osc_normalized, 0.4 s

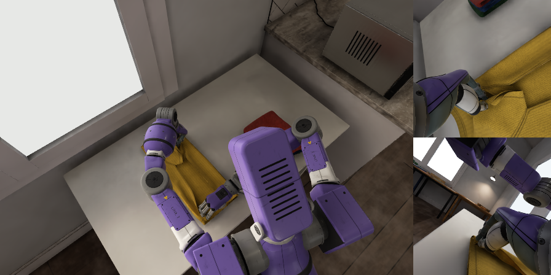R 284 134 28, -17 55 -82, -19 80 58, 0, tips 12 42 123, 22 50 125, 4 56 126, -13 54 122. L 643 152 32, -13 45 -88, -30 83 47, 0, tips 15 -40 124, 22 -54 126, 4 -55 124, -13 -54 122. Base. Camera 46 231 1114, 46 -18 -87, -38 -93 -1

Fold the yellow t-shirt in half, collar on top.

[0.003, 0.003, 0.051, 0.000, 0.000, 0.000, 0.05, -0.001, -0.142, 0.015, 0.002, 0.109, -0.005, 0.000, 0.086, -0.001, 0.007, 0.078, -0.010, 0.000, 0.000, 0.034, 0.000, 0.000, 0.000, 0.06, -0.005, 0.130, 0.016, 0.000, -0.114, -0.003, 0.000, -0.087, 0.003, 0.006, -0.081, -0.010, 0.000, 0.000, 0.000]
